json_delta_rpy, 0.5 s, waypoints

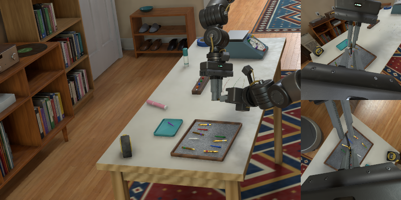R 512 -340 168, 30 35 -89, 95 -1 32, 6. L 510 -282 179, 11 -93 -36, -91 4 -40, 14. Camera 1341 1045 878, -36 -85 -40, -89 43 -12

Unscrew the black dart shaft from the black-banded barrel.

{"right": {"position": {"x": 0.9, "y": 1.0, "z": 0.2}, "rotation": {"roll": 0.4, "pitch": -0.1, "yaw": 0.0}, "grip": 0.00}, "left": {"position": {"x": 0.8, "y": 0.5, "z": 1.4}, "rotation": {"roll": 5.1, "pitch": -23.8, "yaw": -10.6}, "grip": 0.01}}
